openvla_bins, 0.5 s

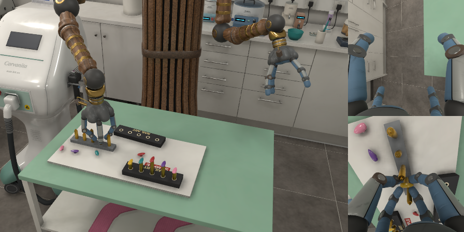R -324 91 1403, -4 83 55, 96 -11 25, 27, tips 0 -23 179, 24 1 180, 0 24 179, -24 0 179. L 500 -125 1394, 21 98 3, -91 21 -35, 195, tips 0 110 179, 110 0 179, 0 -110 179, -110 0 179. Base. Camera 1721, 4 -83 -55

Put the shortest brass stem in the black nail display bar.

128 138 136 128 128 128 33 128 128 128 128 128 128 128 128 128 128 128 128 128 128 128 128 128 128 255 128 128 128 128 128 128 128 128 128 128 128 128 128 128 128
